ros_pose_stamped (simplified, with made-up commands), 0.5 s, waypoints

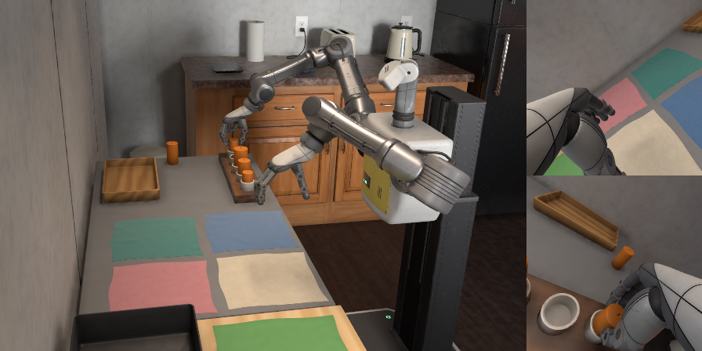R 480 -548 92, 1 1 -100, 97 -24 0, 29, tips 15 26 134, 25 71 135, 7 72 135, -11 47 60. L 493 259 224, 0 0 -100, -100 0 0, 104, tips 9 10 133, 25 -112 135, 7 -113 135, -11 -113 131. Base. Camera 862 1627 853, -21 -90 -38, -98 22 3
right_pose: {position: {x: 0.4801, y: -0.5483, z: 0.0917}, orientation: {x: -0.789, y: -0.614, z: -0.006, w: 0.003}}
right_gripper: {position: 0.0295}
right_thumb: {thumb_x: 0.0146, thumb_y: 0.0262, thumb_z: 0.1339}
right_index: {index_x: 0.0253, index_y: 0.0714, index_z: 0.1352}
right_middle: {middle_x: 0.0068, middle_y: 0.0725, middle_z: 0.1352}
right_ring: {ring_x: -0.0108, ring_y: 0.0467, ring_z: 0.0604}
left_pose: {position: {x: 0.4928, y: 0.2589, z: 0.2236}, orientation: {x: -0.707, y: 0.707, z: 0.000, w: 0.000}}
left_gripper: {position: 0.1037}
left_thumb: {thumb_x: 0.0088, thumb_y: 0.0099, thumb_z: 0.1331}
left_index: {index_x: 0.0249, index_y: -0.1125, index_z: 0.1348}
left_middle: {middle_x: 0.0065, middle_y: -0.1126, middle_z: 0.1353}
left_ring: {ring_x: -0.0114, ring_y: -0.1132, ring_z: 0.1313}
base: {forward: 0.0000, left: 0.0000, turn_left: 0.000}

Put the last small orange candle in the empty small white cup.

right_pose: {position: {x: 0.4807, y: -0.5486, z: 0.0806}, orientation: {x: -0.789, y: -0.614, z: -0.006, w: 0.003}}
right_gripper: {position: 0.0146}
right_thumb: {thumb_x: 0.0166, thumb_y: 0.0433, thumb_z: 0.1299}
right_index: {index_x: 0.0246, index_y: 0.0628, index_z: 0.1334}
right_middle: {middle_x: 0.0065, middle_y: 0.0644, middle_z: 0.1324}
right_ring: {ring_x: -0.0107, ring_y: 0.0460, ring_z: 0.0607}
left_pose: {position: {x: 0.4927, y: 0.2592, z: 0.2236}, orientation: {x: -0.707, y: 0.707, z: -0.001, w: 0.000}}
